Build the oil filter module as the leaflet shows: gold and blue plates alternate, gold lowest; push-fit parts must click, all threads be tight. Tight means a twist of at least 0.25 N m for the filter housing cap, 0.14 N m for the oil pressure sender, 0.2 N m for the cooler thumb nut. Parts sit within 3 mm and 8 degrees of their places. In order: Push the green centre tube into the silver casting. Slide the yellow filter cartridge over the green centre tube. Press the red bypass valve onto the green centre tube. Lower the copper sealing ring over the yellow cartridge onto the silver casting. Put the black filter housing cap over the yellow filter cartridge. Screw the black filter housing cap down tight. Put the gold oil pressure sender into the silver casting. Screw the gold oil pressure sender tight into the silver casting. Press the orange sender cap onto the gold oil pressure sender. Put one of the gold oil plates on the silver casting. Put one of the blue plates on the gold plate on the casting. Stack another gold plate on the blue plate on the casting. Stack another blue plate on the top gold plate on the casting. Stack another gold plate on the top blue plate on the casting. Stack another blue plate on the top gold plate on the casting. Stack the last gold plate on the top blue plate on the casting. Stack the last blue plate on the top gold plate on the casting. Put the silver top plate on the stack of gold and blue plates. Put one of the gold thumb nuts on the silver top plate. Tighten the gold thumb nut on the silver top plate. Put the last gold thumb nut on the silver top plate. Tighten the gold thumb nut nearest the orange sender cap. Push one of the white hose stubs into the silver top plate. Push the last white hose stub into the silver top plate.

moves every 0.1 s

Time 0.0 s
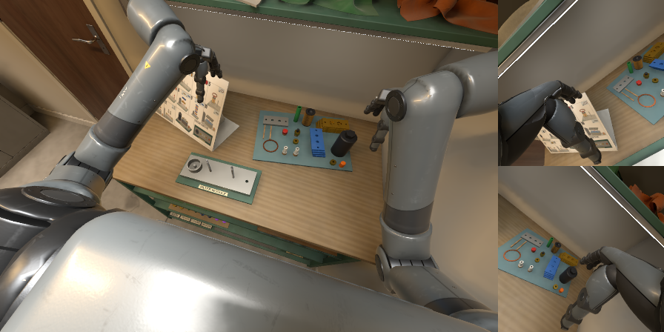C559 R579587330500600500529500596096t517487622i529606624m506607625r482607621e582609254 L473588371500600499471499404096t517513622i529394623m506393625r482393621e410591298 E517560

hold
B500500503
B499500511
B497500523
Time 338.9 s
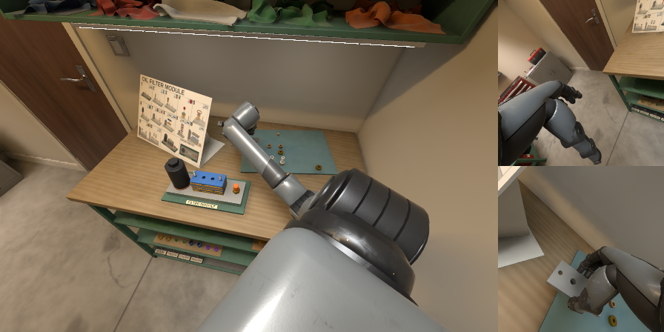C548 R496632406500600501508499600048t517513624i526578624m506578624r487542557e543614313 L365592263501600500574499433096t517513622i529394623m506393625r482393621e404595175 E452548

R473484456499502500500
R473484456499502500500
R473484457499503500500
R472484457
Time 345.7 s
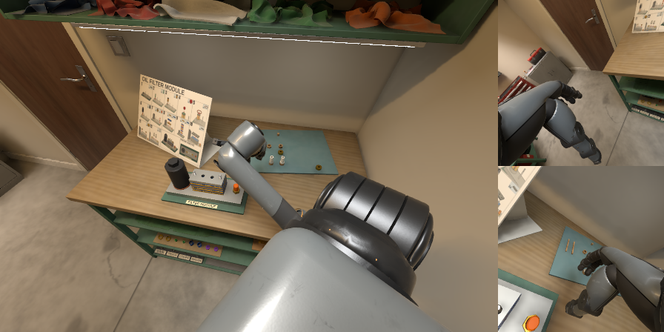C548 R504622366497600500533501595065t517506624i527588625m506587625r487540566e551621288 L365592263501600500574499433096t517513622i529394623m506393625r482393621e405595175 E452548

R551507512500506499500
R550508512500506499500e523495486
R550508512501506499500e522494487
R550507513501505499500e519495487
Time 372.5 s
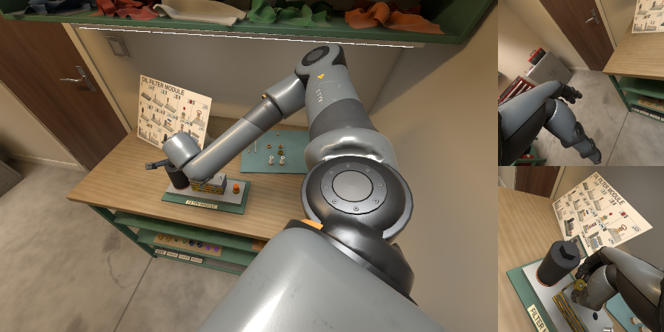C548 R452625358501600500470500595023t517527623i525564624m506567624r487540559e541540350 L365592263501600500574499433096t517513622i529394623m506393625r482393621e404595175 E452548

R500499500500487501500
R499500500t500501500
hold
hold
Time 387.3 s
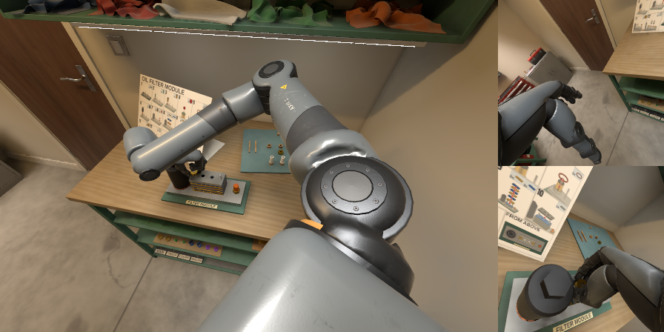C548 R452626359500600500576500566015t517531623i525561624m506565624r487541557e517546349 L365592263501600500574499433096t517513622i529394623m506393625r482393621e404595175 E452548

R500499498500485500500t500499500i500501500m500501500r500499501
R500499499500464500500t500499500i500501500m500501500
R500499499500450500500t500498500i500502500m500502500e531486503
R501500498500445501500t500498500m500502500
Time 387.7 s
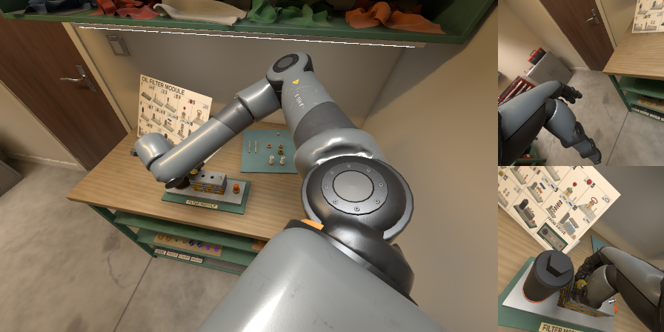C548 R452626359500600500539500592020t518529623i525563624m506567624r487540558e525544350 L365592263501600500574499433096t517513622i529394623m506393625r482393621e405595175 E452548

R501500498500444501500
R501500499500444501500t499499499
R501500499500457500500t499499500i500502500m500499500r500500503e537490495
R501500499500479500500r500500505
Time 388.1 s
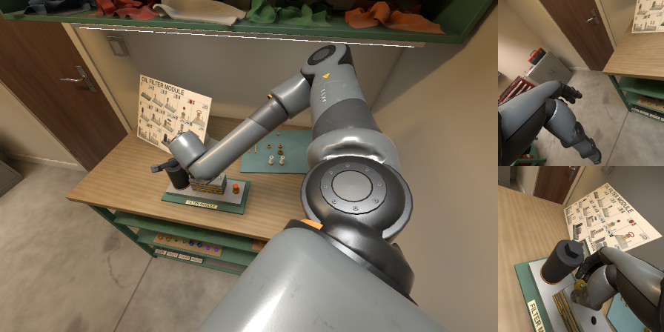C548 R452626358501600500465500594023t517527623i525565624m506568624r487540559e542539349 L365592263501600500574499433096t517513622i529394623m506393625r482393621e404595175 E452548

R499500500500494501500
Rr500500502
hold
R500500500500501500500t500505500i500497501m500495500r500500504
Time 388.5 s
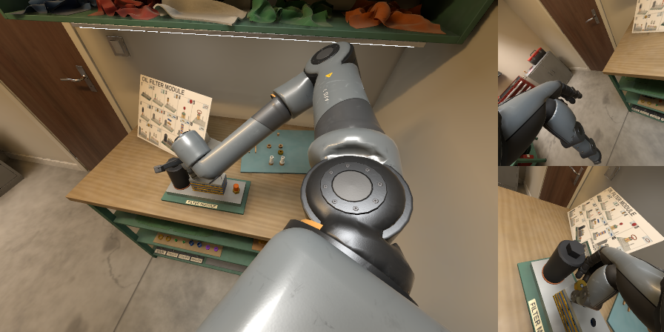C548 R452625358500600500460500592024t516526623i525566624m506567624r487540563e544539349 L365592263501600500574499433096t517513622i529394623m506393625r482393621e404595175 E452548

R500500500500502500500
R500500501499503500500t500499500i500496500
R500500501499504500500t501508498i500498499m500497498
R500500501500515500500t503523493i499492497m500491496r500500497
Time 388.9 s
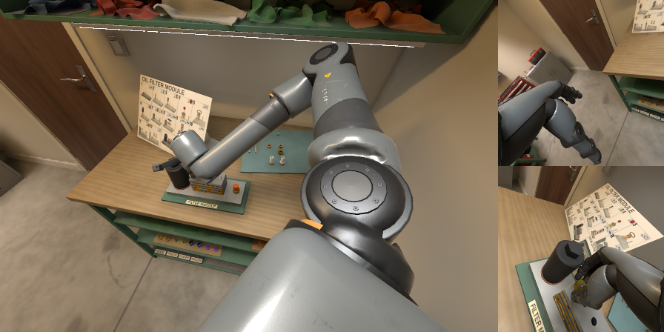C548 R452626358500600499466500594019t516528623i525562624m506564624r487540567e543539349 L365592263501600500574499433096t517513622i529394623m506393625r482393621e404595175 E452548

R500500501500535500500t504534486i499487495m500486493
R500500502500549500500r500500497e458507504
R500500502501554499500t503530487i499487495m500484493r500500497
R502500502501555498500t503527489i499489496r500500497 L500500501
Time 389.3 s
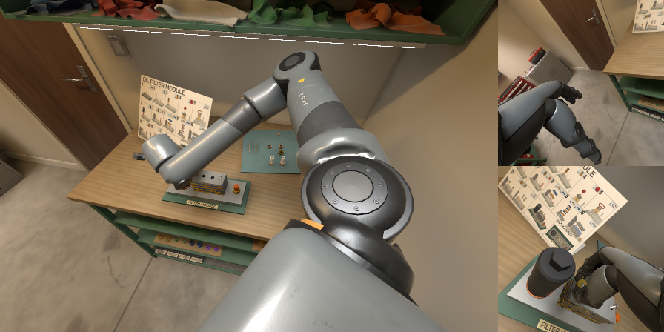C548 R452626359499600500536500593012t517533622i525558623m506565624r487540562e529543351 L366593263501600500574499433096t517513622i529394623m506393625r482393621e405595175 E452548

R503500502500555499500t502525490i499492497m500484493r500500497e464513497
R503500500500542499500t502523492i499493498m500486495r500500497
R503499499500520499500t501521493i500494498m500487495
R502500498500505500500t501519493i500495498m500488495r500501497
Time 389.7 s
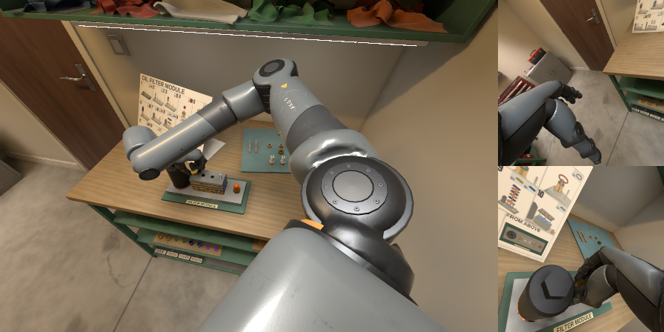C548 R452625359500600500576500565013t517532623i525559623m506565625r487541559e518546349 L366592263501600500574499433096t517513622i529394623m506393625r482393621e405595175 E452548

R502500498t500516495m500489496
Rt500514496i500496499m500490497
Rt500507498i500498499m500495498
R502500498499497500500t500501500i500499500m500500499r500499501
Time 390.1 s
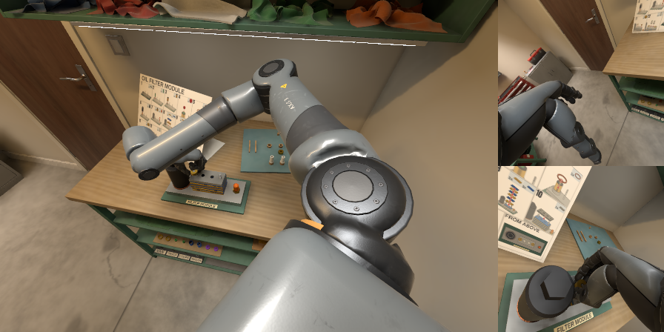C548 R452625359500600501576500565015t518531623i525560623m506565625r487541557e517546349 L365591263501600500574499433096t517513622i529394623m506393625r482393621e404595175 E452548

R501500498499484500500t500500499i500501500m500501500 L501500498
R501500498500463500500t500499500i500501500m500501500
R501500498500449500500t499499500i500502500m500502500e532488503 L501499499
R501500498500444500500t499498500i500503500m500503500
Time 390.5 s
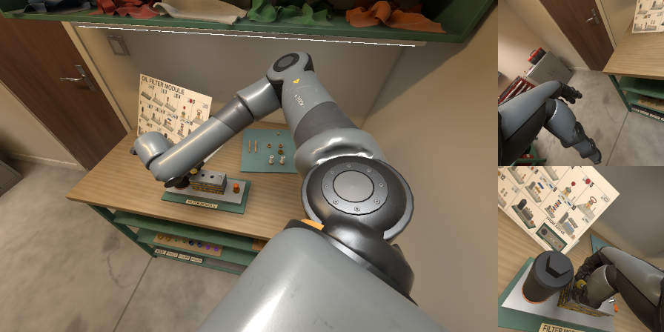C548 R452625359500600500531500595019t519529623i525562624m506567625r487540558e525543351 L365592263501600500574499433096t517513622i529394623m506393625r482393621e404595176 E452548

R501501498500443501500e545487499
R501501498500442501500t498499499m500501500
R501499498500455501500m500499500
R501499498500477500500
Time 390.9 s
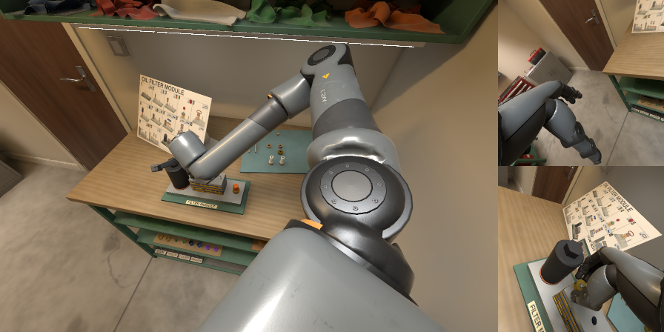C548 R452626359500600500463500593024t517526623i525564624m506569625r487540558e542539349 L365592263501600500574499433096t517513622i529394623m506393625r482393621e404595175 E452548

hold
hold
Rt500502500
R501500500t500498501i500498501m500494500r500500509
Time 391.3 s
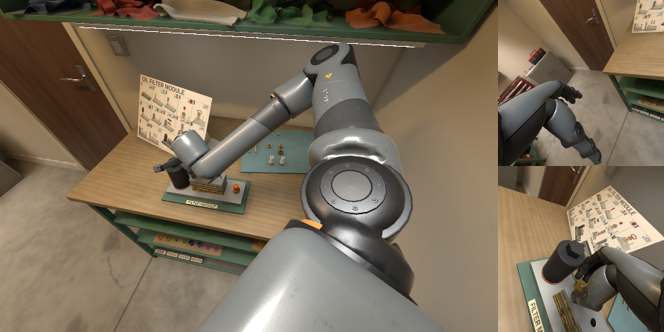C548 R452625358500600500461500592023t517526623i525564624m506568625r487540559e544539349 L365592263501600500574499433096t517513622i529394623m506393625r482393621e405595175 E452548

R501500500500501501500
R500500500500502501500t500499501i500500501m500497500
R499500499500503500500t501512498i500497499m500496498r500500501
R500500500500515499500t503525493i499491496m500490495r500500497
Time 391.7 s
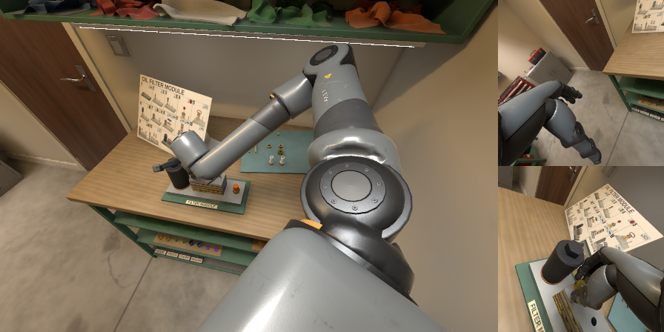C548 R452626358500600500466500594018t517528623i525562624m506563624r487540566e543539349 L365592263501600500574499433096t517513622i529394623m506393625r482393621e404595175 E452548

R500500501500535500500t503527491i499489496m500488495e469505504
R500500501500549500500t502520494i499492498m500491496r500500497
R500500502500554499500t502520493i499491497m500488495r500500497
R501500502500555499500t502522493i499490497m500487495r500500497e457510499 L500500501
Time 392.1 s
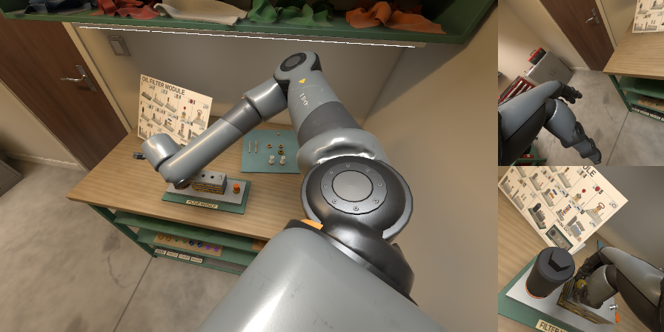C548 R452626359499600500536500593015t517530623i525560624m506563624r487540562e529543351 L365592263501600500574499433096t517513622i529394623m506393625r482393621e405595175 E452548

R502500501500555499500t502524491i499490496m500486494r500500497 L501499501
R502499500500542499500t502523492r500500497
R501499499500520499500t502521493i499492497m500487495
R501499498t501519494m500488495r500501498
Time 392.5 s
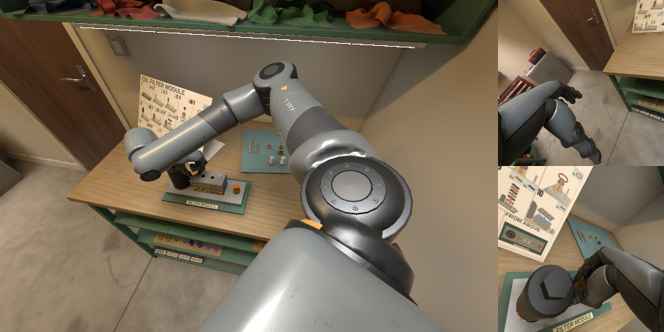C548 R452626359500600500576500565015t517530623i525559624m506563625r487540559e518547349 L365593263501600500574499433096t517513622i529394623m506393625r482393621e405595175 E452548

Rt501518495i500493498m500489496r500501498
R500500498t501516495i500494498 L501499498
Rt501515495r500501499
Rt501514496i500494498m500491496
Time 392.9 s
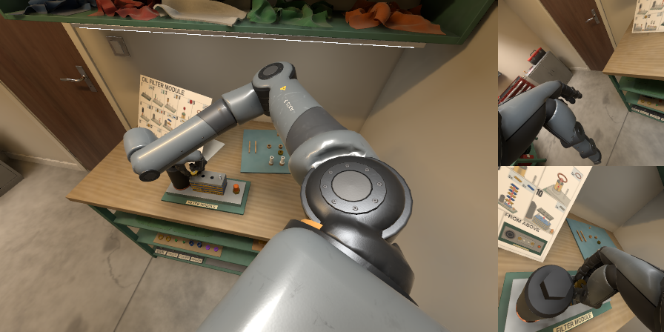C548 R452626359500600500576500565015t517530623i525560624m506563625r487542557e517547349 L365592263501600500574499433096t517513622i529394623m506393625r482393621e405595175 E452548

R501500498500498500500t500507498i500497499m500495498 L500500499
R501500498500497500500t500500501i500499500m500499500r500499500
R500500499500485501500t500499500i500501500m500501500
R500500498500464501500t500499500i500501500m500501500
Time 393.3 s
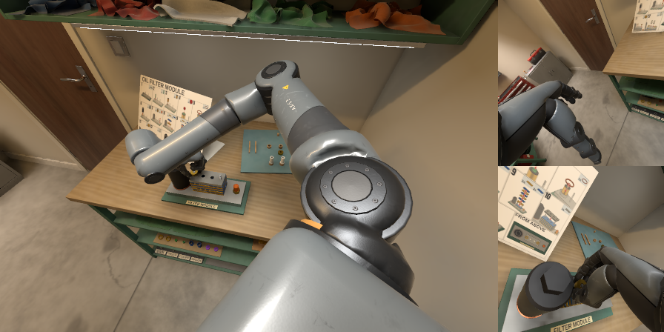C548 R452626359500600501564500576019t517529624i525562624m506565625r487541557e519547350 L365593263501600500574499433096t517513622i529394623m506393625r482393621e405595175 E452548

R500500498500449500500t500498500i500502500m500502500e532486503
R500500499500444500500t499497500i500502500m500502500
R500500499499443501500i500502500m500503500
R501500498499444501500e547488495
